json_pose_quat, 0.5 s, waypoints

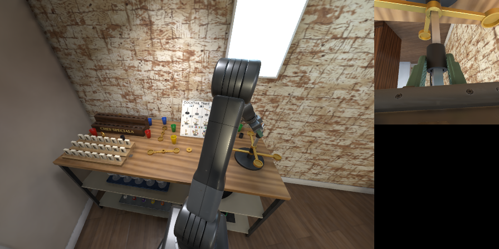R 547 -324 1017, 11 -62 -77, 98 18 0, 31. Base. Head 9 36. Camera -81 13 1487, 80 12 -58, 15 -99 0
{"arm": {"position": [0.547, -0.324, 1.017], "rotation": [0.256, 0.604, 0.723, -0.218], "gripper": 0.031}, "base": [0.000, 0.000, 0.000], "head": [0.149, 0.620]}

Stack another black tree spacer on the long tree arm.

{"arm": {"position": [0.547, -0.325, 0.966], "rotation": [0.281, 0.598, 0.711, -0.241], "gripper": 0.026}}
